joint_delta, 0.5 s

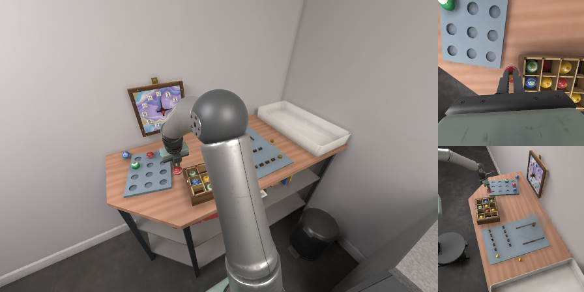R joints 6 26 10 103 -8 38 8, 599 17 148, 25 0 -97, 0 -100 0, 9. Torso joints 530. Camera 8 110 703, 69 -37 -62, -47 -88 0

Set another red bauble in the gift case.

R561392488684529426467499
